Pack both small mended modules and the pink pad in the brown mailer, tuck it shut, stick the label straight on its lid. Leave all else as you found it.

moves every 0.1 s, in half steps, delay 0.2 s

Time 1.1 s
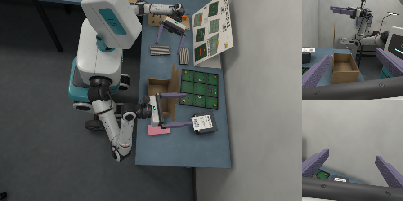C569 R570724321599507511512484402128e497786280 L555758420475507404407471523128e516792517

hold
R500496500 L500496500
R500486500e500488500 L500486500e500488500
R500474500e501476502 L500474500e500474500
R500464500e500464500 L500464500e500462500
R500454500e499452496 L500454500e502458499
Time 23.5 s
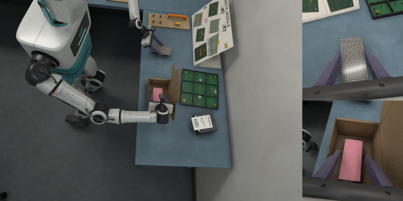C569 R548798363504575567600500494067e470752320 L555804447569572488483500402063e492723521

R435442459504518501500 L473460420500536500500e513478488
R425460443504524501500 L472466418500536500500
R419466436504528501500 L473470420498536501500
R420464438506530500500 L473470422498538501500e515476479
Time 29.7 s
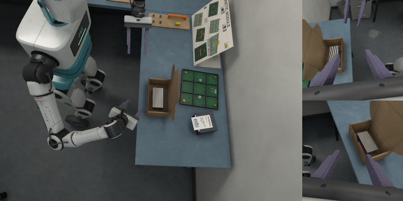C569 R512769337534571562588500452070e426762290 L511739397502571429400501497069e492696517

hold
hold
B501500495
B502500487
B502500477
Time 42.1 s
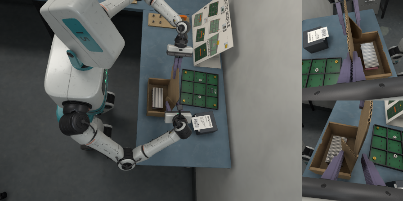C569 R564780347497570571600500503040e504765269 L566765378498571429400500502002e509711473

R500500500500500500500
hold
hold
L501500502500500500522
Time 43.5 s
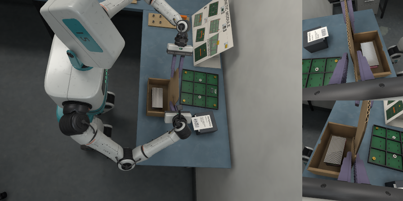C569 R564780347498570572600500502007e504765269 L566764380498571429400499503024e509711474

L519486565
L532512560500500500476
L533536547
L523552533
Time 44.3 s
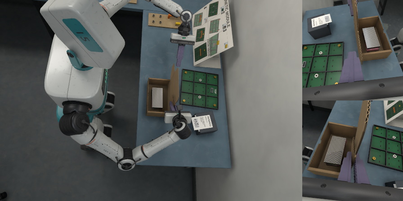C569 R564780347498570572600500503007e504765269 L571772400498570429400499503000e505715477

L448510483
L452506465
L460502450
Re499500498 L465498447e503490497
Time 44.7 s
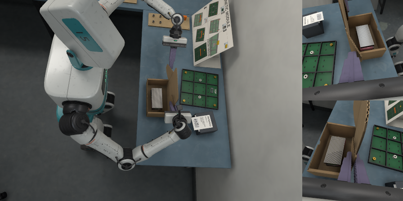C569 R564780347498570572600499504007e504765269 L561776398499571429400500502000e498716483

L471498452
R502500501499502498500 L475500461
R494500502500502485500 L477504477
R488502501499502473500 L475510490
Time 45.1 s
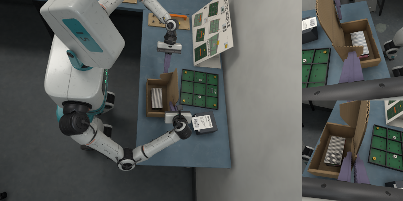C569 R564780347498570572600500503007e504765269 L554776388498571430400500502000e498715483

R480506501500502459500 L471518499
R476508502499502449500e425542466 L467526500
R473512501498502445500e411542468 L467534500
R474516503498500445500e405536469 L471538501
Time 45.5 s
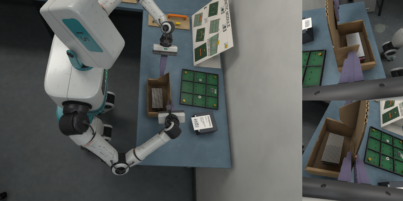C569 R560781347515568571597476503007e497769264 L548779386498571429400500502000e496716484

R476516502499498451500e413528475 L478534502
R480514503499498463500 L484526502
R488508503499498482500 L494504518
R496504501498498494500 L501482537
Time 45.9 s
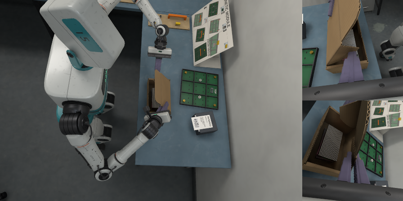C569 R555783347541558571580440502007e477777257 L542786386498571429400500502000e493718486

L505454557500496500500
L504434563500490500500
L502416532500480500500
L504406491500470500500
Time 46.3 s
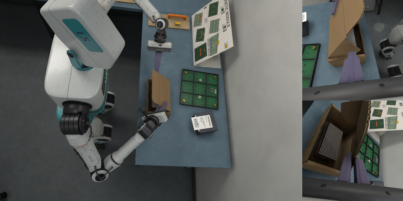C569 R555784347544556571576436503007e472778256 L542780396500571429400500500000e487717489

L503408458501468502500e490472503
L502420437501470502500e516464492
R500502500 L500448415500480500500
L500474399500490500500
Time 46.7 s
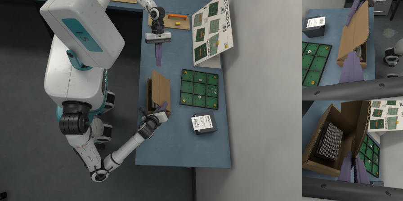C569 R554784347544556571576436503007e472778256 L543760392515571431402500479000e479713492

L499492393498496501500
L496500391
L496504391
L500504397e578468426
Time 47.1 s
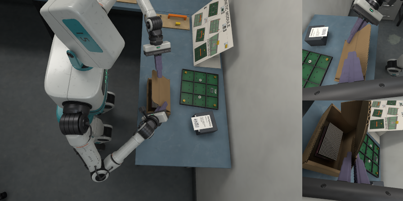C569 R554784347544556570576436503007e472778256 L543755370520571433404500472000e493705485

L499504418e559472433
L499502442
L501500471
hold
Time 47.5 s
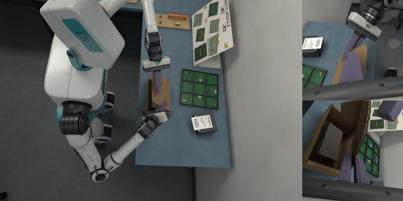C569 R555784347544556570576436503007e472778256 L542756350520571433404500472000e510698469

hold
hold
L485516500500498500500
L471530499500496500500
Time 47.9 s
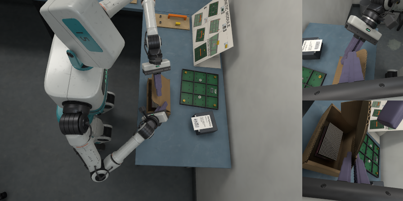C569 R555784347544556571576436503007e472778256 L542756348520571432404500471000e512697466

L465540499
L466550497
L465560495
L471564491e518538489
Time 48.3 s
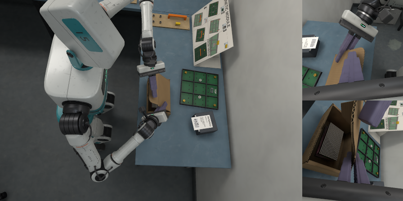C569 R554784347544556570576436504007e472778256 L536762348522570432405500470000e513699466

R502496501504502499500 L489560490e517534487
R501496502503502497500 L512558499e512532491
R499496502503502497500 L520554505e506528498
R497498503504500493500 L521550511e502526499
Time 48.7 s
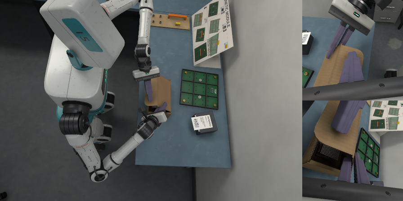C569 R554785347545556570575434505007e471778256 L533774346522570432405500469000e516706465

R494500502504500484500 L515552517e499524504
R490504501503500479500 L507550519
R488510501501500473500 L502540514
R487512499500498469500 L497534511
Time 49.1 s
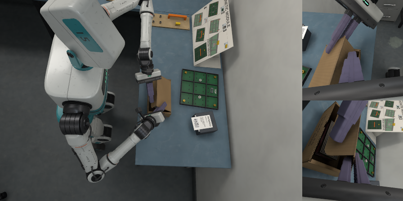C569 R554785347550550570568427503007e467779255 L536783348521570432404499470000e516712465

R487516499500498467500 L491528506
R487516499500498469500 L489524505
R489512499499498482500 L495514505
R493508498498498494500
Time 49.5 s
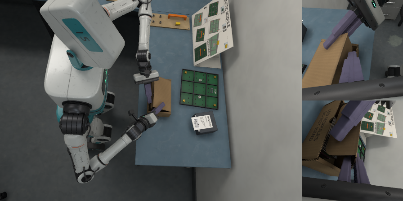C569 R552788347561536570549413503007e454780255 L533790349520570432404499471000e515718466

hold
hold
L489490505
L473474507
R496506499e498498494 L481444513e486462518
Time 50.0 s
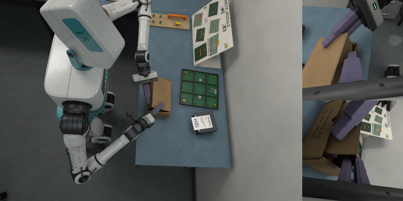C569 R551788347563533570544410503007e451780254 L532791349520571432404499471000e515720466

Re496502501 L501424520e481430522
L532434527
L559458528
L573482526
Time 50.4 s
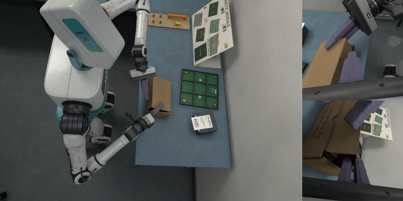C569 R551788347563533571544410503007e450780254 L529780352522571433405500470000e512712470

L570502523
L545524513500502500500e506502492
L516540504500504500500
L502528501
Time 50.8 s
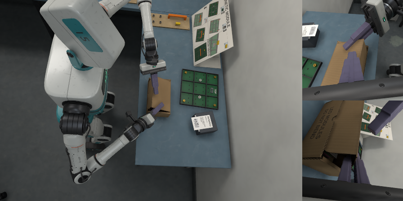C569 R551788347563533570544410503007e450780254 L543775358521571432405500470000e509705473

R498506501500500500515
hold
hold
R502500499
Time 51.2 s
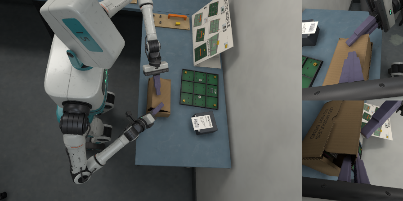C569 R551788347563533571544410503007e450780254 L545781359520571432404499472000e510707472

R499498498500498500500
R490494486504492499500
R480488472506486498500
R477488467508484498500 L500502500
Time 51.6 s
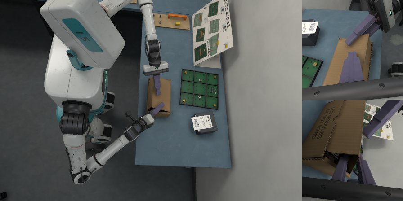C569 R551789347562533571544410504022e450779253 L545780359520571432404500471000e510707472

R477490469508484500500e516420428
R481492466506486500500e505436449
R483490465506486500528e489464472 L500506500
R497488455509484502500e480492495 L494518500
